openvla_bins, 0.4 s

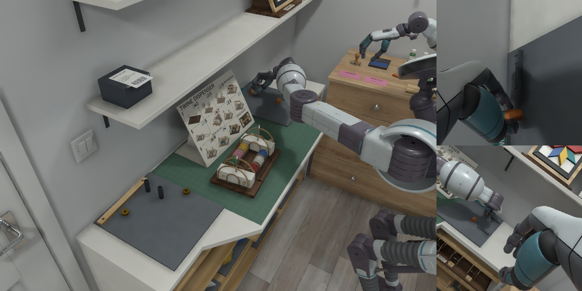R 765 -453 1748, -23 70 68, -90 -41 12, 28, tips 21 34 153, 30 82 155, 6 82 154. L 202 -314 1977, -65 72 24, 37 58 -73, 6, tips 21 -39 153, 24 -76 154, 9 -55 80. Base. Camera 1034, -1 -78 -63

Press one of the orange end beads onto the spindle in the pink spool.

120 133 127 127 129 129 59 128 128 128 128 128 128 128 128 128 128 125 124 128 128 128 0 128 128 128 128 128 128 128 128 128 128 128 128
